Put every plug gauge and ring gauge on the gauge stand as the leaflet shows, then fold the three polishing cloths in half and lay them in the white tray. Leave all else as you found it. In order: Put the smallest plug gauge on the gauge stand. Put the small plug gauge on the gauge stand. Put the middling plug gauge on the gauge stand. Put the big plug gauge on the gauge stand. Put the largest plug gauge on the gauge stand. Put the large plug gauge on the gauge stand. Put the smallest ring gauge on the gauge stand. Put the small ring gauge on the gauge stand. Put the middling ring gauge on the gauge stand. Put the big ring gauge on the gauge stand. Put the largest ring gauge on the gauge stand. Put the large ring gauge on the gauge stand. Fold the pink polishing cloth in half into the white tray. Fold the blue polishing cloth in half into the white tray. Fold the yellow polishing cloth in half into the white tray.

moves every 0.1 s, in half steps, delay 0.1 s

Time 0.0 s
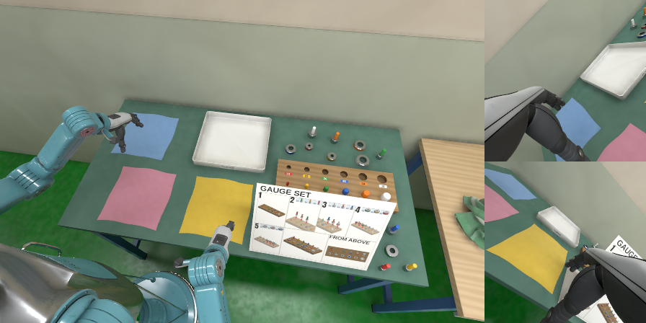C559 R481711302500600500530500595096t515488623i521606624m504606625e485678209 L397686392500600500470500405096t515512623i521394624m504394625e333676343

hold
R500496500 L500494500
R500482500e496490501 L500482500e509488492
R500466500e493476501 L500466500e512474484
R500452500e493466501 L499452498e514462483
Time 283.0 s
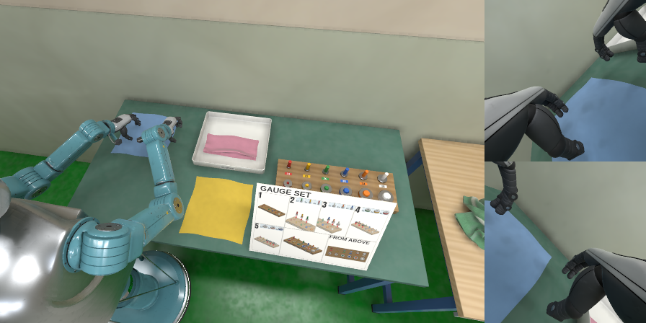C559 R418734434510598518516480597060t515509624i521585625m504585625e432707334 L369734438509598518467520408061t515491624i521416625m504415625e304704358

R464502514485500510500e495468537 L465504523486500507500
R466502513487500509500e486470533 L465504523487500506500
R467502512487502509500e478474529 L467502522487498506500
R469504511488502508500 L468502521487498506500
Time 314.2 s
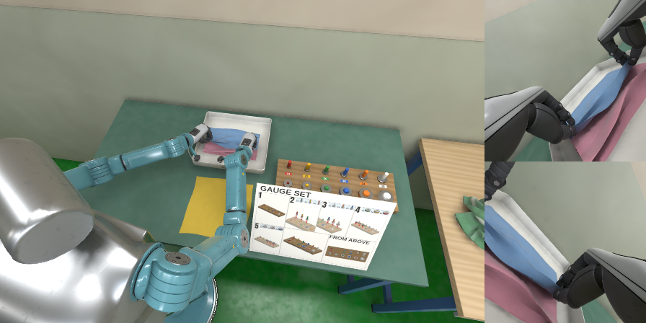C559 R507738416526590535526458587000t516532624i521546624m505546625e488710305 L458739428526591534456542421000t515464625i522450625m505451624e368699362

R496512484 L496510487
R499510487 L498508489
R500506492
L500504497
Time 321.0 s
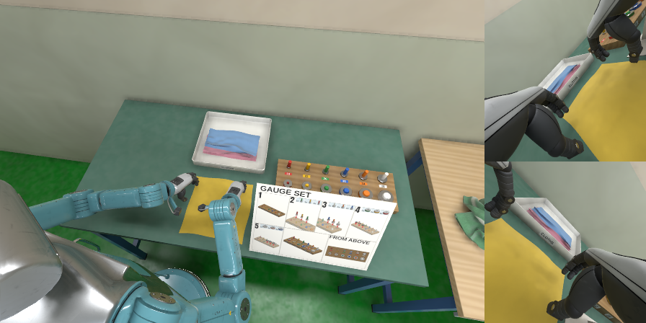C559 R492733350510599506531492595058t515510624i521583626m504583625e489715257 L445733358507600506453509412058t515490624i521417625m504417626e358706336

R505512473493498507500 L504514469494498505500
R505510476494500505500 L504512472494498505500
R502508479496500504500 L503510477496498504500
R502506487 L502506487497500503500
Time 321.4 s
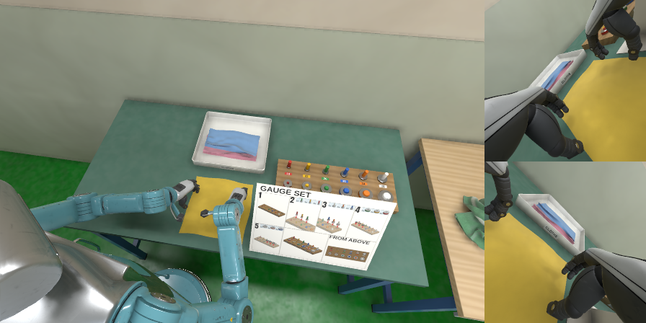C559 R492736344505600501531497595058t515510624i521583626m504583625e491715253 L445736352503600502454503411058t515490624i521417625m504417626e361707333

hold
hold
hold
hold
R503512500 L503510503
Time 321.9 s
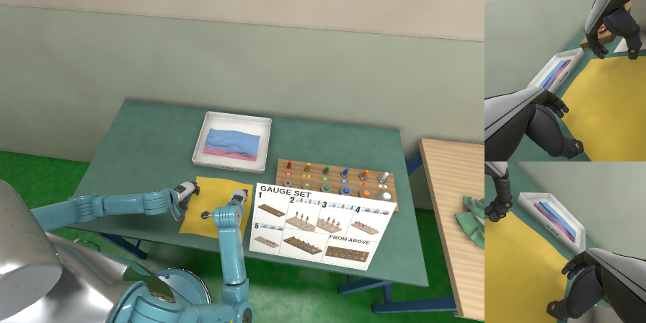C559 R493736344505600501531497595058t515510624i521583626m504583625e491715253 L445736352502600502454503411058t515490624i521417625m504417626e362708333

R504524502 L504522507
R503528500 L504528507
R503526500 L504528507
R503522500 L503524506
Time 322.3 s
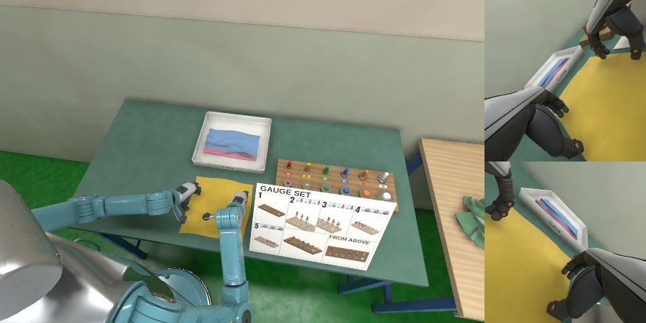C559 R493741344505600501531497595058t515510624i521583626m504583625e490715251 L446741353502600502454503411058t515490624i521417625m504417626e361708332

R503518500 L501518501
R500514500 L500514500
R500512500 L500512500
R500508500 L500508500
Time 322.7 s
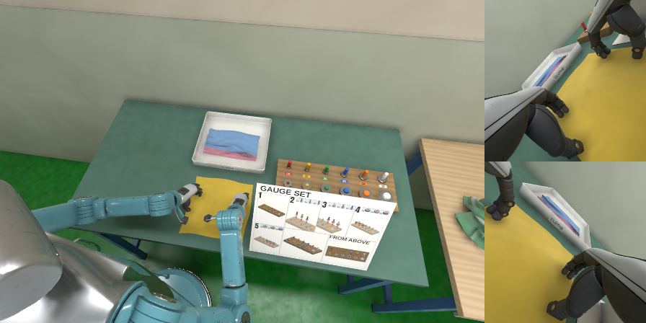C559 R494745344505600501531497595058t515510624i521583626m504583625e489716250 L446745353503600502454503411058t515490624i521417625m504417626e361709331

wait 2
R501504501t500503500i500499500m500499500 L500504503t501498500i500501500m500501500
R501504504t500508500i500496500m500498500 L501504504t501497500i500503500m500503500
Rt500502500i500499500m501500500 L501504504t501492499i500505500
R503504506t500508500i500497500m500498500 L503504506t501484499i500508500m500504499
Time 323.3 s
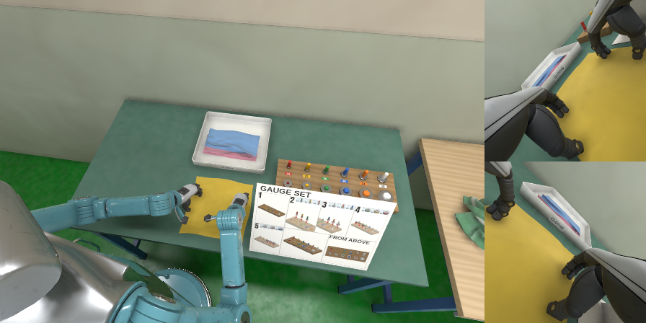C559 R494745344505600501531498595056t515510624i521581626m504582625e489716251 L447745353502600501454502411056t515490624i521419625m504419626e361709331

R504504507t500501500m500498500 L503504509t501478497i499511499m500506498
R504502507t500505500i500497500m500499500 Lt501479497i499511498m500507498
R501502507t501513499i500493499m500497499 L501504507t501483497i500509498m500507499
R501502507t501521498i499489498m500495499 L501502507t500508502i501496501m500500501
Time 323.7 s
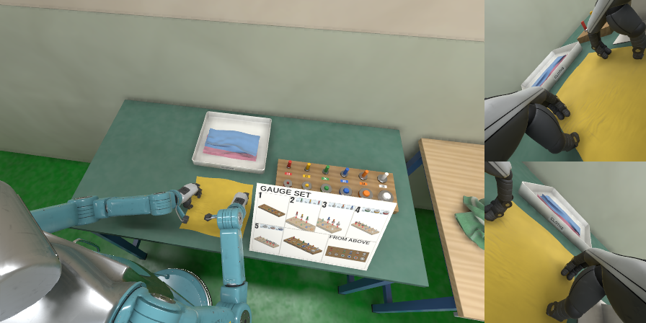C559 R494745345505600501531498595055t515509624i521578626m504581625e489716252 L447745354502600501454502411027t516471622i520431624m504425624e361709331

R503502506t502522497i499490498m500494499 L503500506t499514503m500499502
R503502506t502519497i500491498m500493499 L501500504i500495502m500499502
R501502507t501513498i500492499m500493500 L500502503t499511502
Rt499492502i501504502m500498501 L500504503t499505501i500502500m500502500
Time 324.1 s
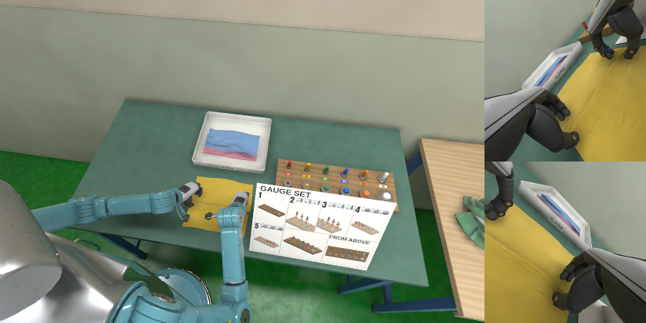C559 R494745346505600501531498595026t516530622i521567623m504574624e489716252 L447745356503600502454503411035t516476624i521426625m504425625e362708332

R500500503m500500502 L500504503t500497500
R501500504t499491502i500505502m500500501 Lt500489498i500506499m500503499
R501502504t499495501m500498500 L500504503t501482496i499509498m500505498
R501502504t500499501i500498500m500497500 L501504504
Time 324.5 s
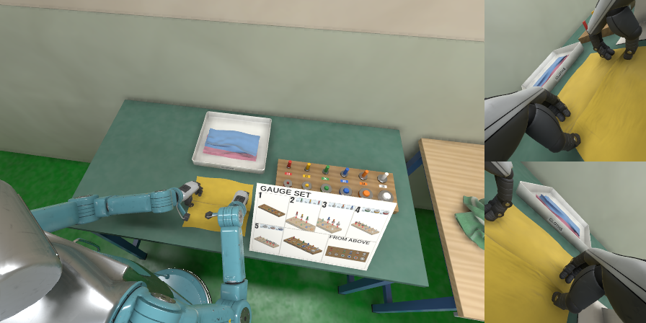C559 R494745347505600501531497595030t515526623i521570626m504572625e489716253 L447745356503600502454502411030t516475624i521431625m504428625e362708332

Rt500502500i500497499 L503502506t499504501i500498501m500500501
R503502503t501510498i500493498m500497499 Lt499503502i500500501m500500501
Rt501517496i500489497m500495498 L501500501t500497499i500505499m500503500
Rt501515496i500492498 Lt501492498i500508498m500504499
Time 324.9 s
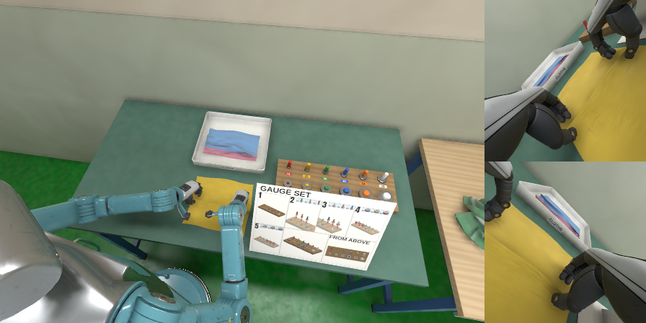C559 R495745348505600501531498595022t516529623i521565624m504568625e489715254 L448745357502600502454503411021t516468623i521434625m504431625e362708332

Rt499492502i500506502m500501501 Lt500495499i500504500
Lt499501501i500499501m500501500
Rt499488503 Lt499504502
Rt500493501 Lm500500501
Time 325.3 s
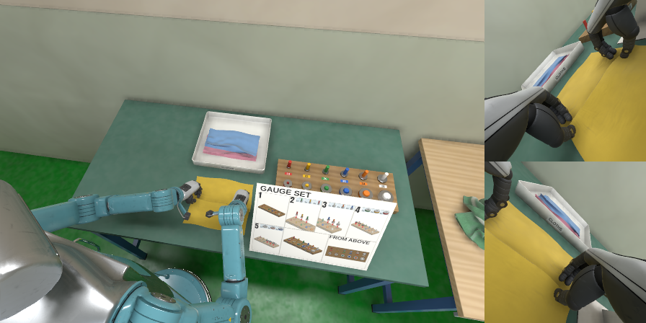C559 R495745348505600501531497595023t515530624i521567625m504568625e489715254 L448745357502600502454503411012t516464622i521439624m504434624e362708332

Rt500494501i500501500 Lt499504501
Rt500494501
hold
Rt500495501 L500502500t500503501i501499501
Rt500493501i500502500m500502500 Lt500503501
R497504497t500492501 L499502499t500505501i500498500m500499500
R499504496t500491501i500502500m500503500 L499502496t499506501i500497500
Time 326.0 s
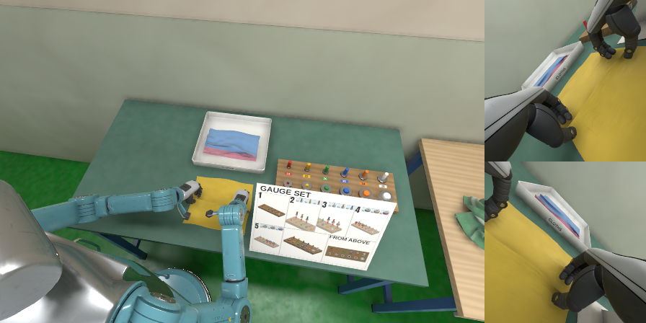C559 R495745348505600501531497595029t515525624i521569625m504569625e489715254 L448745357503600502454503411015t516466623i521437625m504434625e362708332

R497504494t500490501i500502500m500503500 Lt499512501i500491500m500494500
R499504493i500502500 L497504494t499508501i500496500m500498500
R499504493t500489500i500503500m500503500 L497504494t500513501i500493500m500494500
R499504493m500502500 L497504494t500510501i500498500m500498500
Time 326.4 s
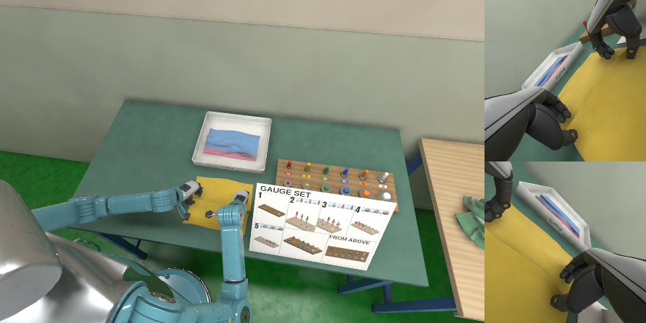C559 R495744347505600501531497595036t515521625i521572626m504572625e489716253 L447745357503600502454503411025t515471624i521431625m504431625e362708332

R499506493t501489500i500504500m500504500 L499504493t500516500i500494500m500494500
R499504493 L499504493t500513500i500498500m500498500
R497504491t501490500i500504500m500504500 L497504494t501517500i500495500m500495500
L497504494i500497500
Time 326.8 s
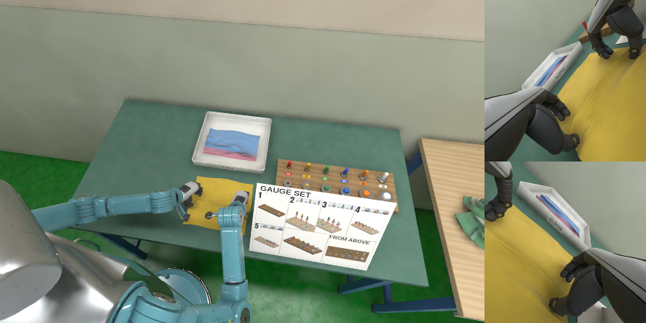C559 R494745346505600501531497595046t515515624i521576626m504576625e489716252 L447745356503600502454503411041t515482623i521426625m504426625e362708331

R499504493t500491499i500503500m500503500 L496504493t501514500i500495500m500495500
R499504493t500491499i500503500m500503500 Li500496500
R499504493i500504500m500503500 L497504494t501511500i500496500m500496500
R497504494t500492500i500504500m500504500 L499504493t500511500i500495500m500495500
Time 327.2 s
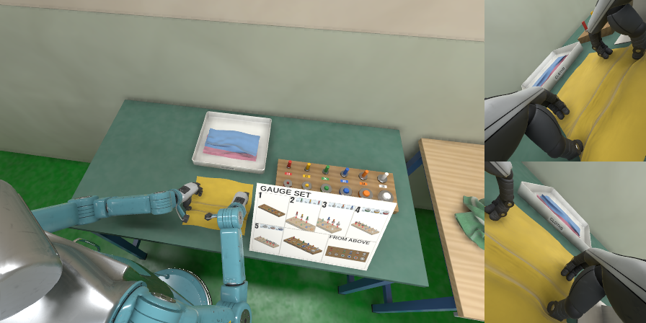C559 R494745345505600501531497595056t515509624i521580626m504580625e489716251 L447745355503600502454503411055t515491623i521421625m504421625e361709331

R497504494i500503500 L499504493
R499504493t500493500i500504500m500504500 L497504494t500509500i500496500m500496500e496500504
R499504493 L496504493
R499504493t500492500i500504500m500504500 Lt501508500i500496500m500496500
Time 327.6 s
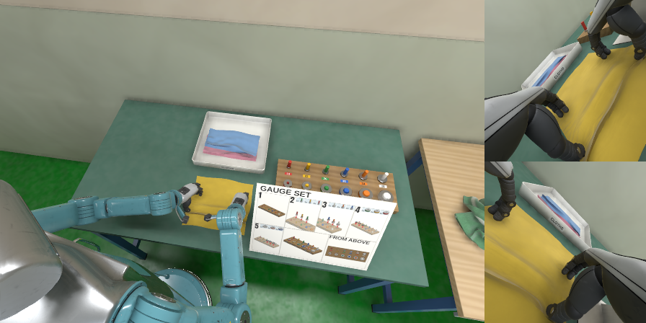C559 R494745345505600501531497595062t515506624i521583626m504583625e489716251 L447745354503600501454502411064t515496624i521416625m504416625e361709331

R499504493 L497504494
R499504493t500492500i500504500m500504500 L497504494t501507499i500496500m500496500
R499504493 L497504494t500505499
R499504493 L497504494t500504500
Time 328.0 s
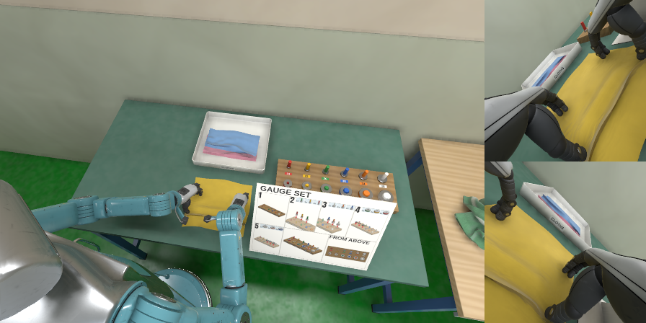C559 R493745343505600501530497595071t515502624i521588626m504588625e489716250 L446745353502600501454502411073t515500624i521412625m504412625e361709331

Rt501496500 L497504494t500503500
Rt501497500 Lt500502500
Rt501498500 Lt500501500
Rt500499500 Lt501501500
